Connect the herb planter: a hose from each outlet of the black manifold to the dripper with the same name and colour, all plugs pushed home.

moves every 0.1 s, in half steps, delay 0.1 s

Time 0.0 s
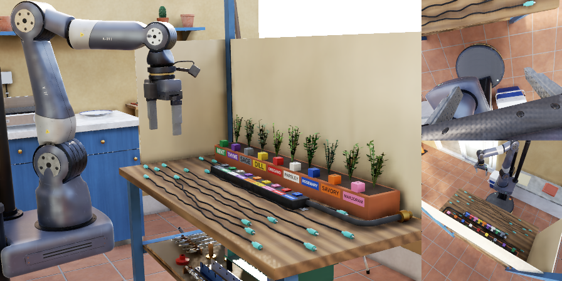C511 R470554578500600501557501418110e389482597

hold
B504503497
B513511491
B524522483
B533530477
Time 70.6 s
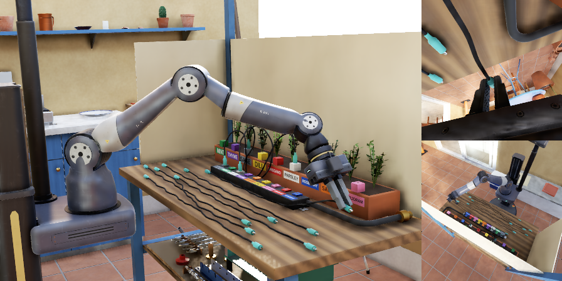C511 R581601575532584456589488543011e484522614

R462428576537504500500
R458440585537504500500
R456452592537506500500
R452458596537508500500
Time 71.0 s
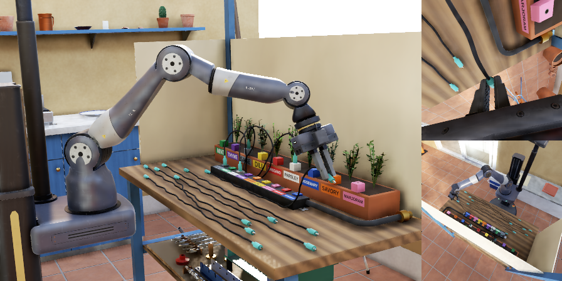C511 R573587593532592480591476535011e473509617

R451464598536508501500
R450470600536508501500
R450476602536508501500
R449480601536510501500
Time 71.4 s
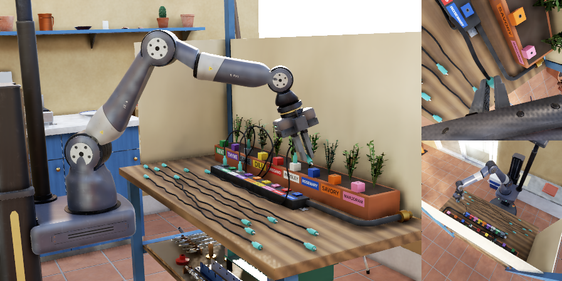C511 R562580615531595503592469522011e463500621

R449486601535512503500
R449488604532512503500
R450492602532514503500
R449496601532514503500
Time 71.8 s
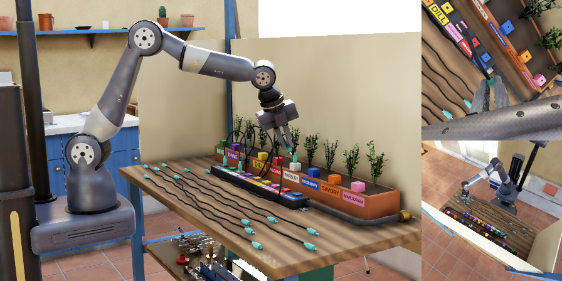C511 R551577638531592523594467505011e454494625

R449500601531514505500
R451502598529516504500
R453506599529516504500
R451510598528516506500
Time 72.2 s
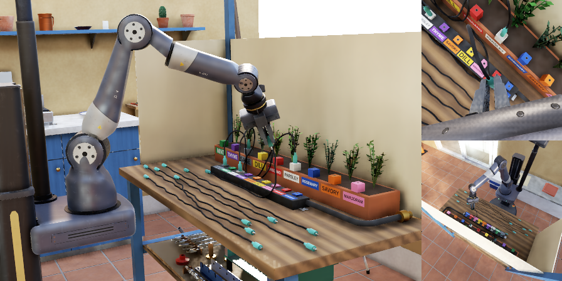C511 R540578660532586540595471486011e446490630

R452518596527518507500
R455522596525518506500
R461530595524518508500
R466540591523518509500
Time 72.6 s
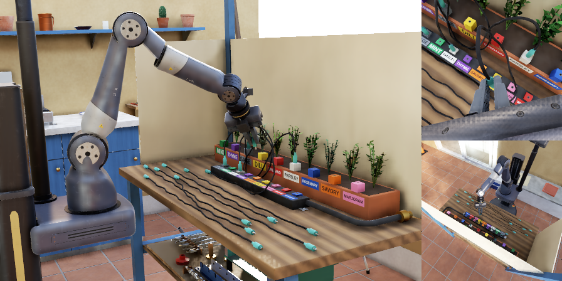C511 R531583681534579551593481468011e443489635

R475552586523520509500
R484560580521520508500
R494564570519518508500
R503562554517516507500
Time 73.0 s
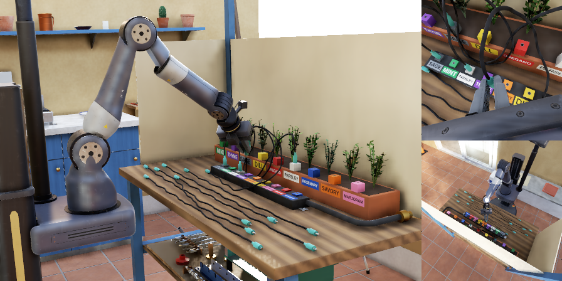C511 R527596699537573557588493453011e450493643

R507552537513514507500
R508536523508508503500
R507524515504504501500
R504514508502502501500
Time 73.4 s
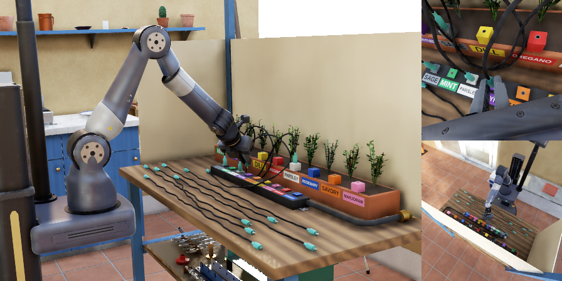C511 R529605706538571559584500446011e457499648

R502508504
hold
hold
hold
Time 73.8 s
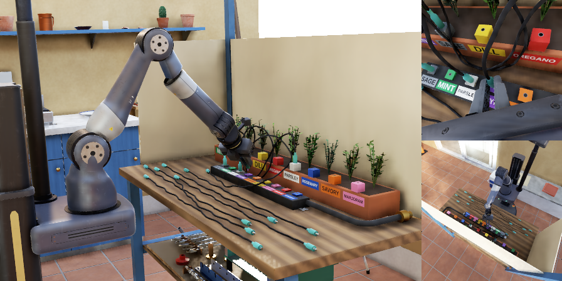C511 R529607706538571559584500446011e458499649

hold
hold
R500498497
hold
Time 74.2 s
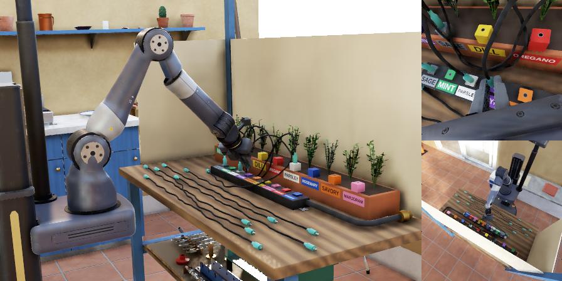C511 R529607706538571559584500446011e458499649

hold
hold
R500506497503500500500
R498512496503502500500
R497514498
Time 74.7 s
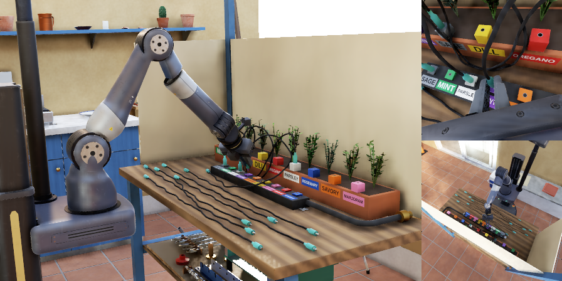C511 R529608706538570560584500446011e459500649

R498516499
R498520499
R498522499499500502500
R498530496494500505500
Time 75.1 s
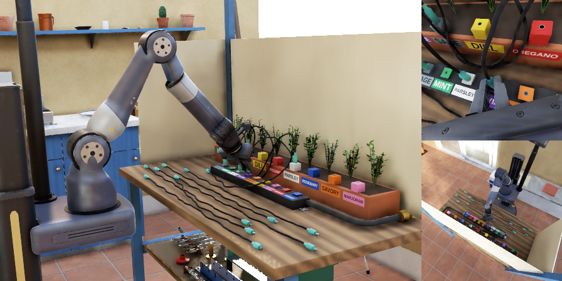C511 R529611706539569560584500445011e461502650

R498538496491500506500
R496544495491500506500
R495548496491500506500
hold
